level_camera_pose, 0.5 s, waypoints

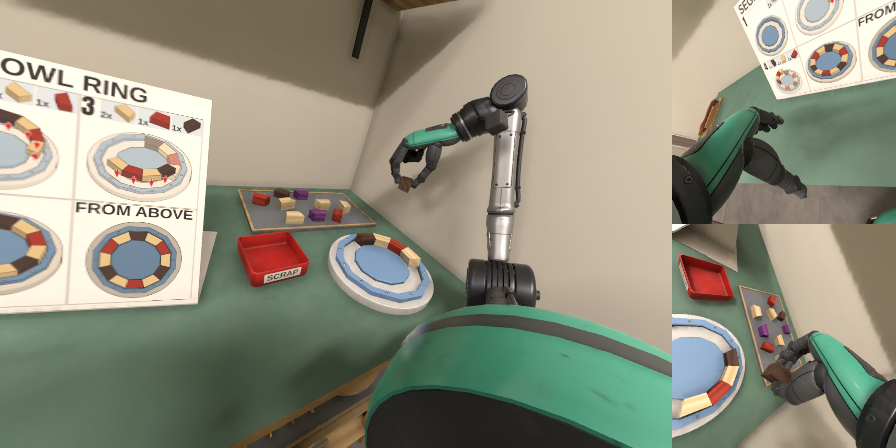R 199 120 503, 6 98 19, -94 -1 35, 22, tips 15 26 125, 23 64 126, 7 64 126, -10 42 57, -22 41 52. L -321 191 -25, 0 100 0, 78 0 -63, 96, tips 15 12 123, 21 -106 124, 4 -106 125, -13 -107 122, -28 -104 102. Base. Head -52 18. Camera 314, 12 48 87, 97 -25 0
R550530376506598519406499535022t500500500i500500500m500500500r500500500l500500500 L420548244500600500578500437096t500500500i500500500m500500500r500500500l500500500 B500500500 E500500

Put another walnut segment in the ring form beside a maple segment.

R561537358504598519402500520008t501506498i500497499m500498499r500499502l500499502
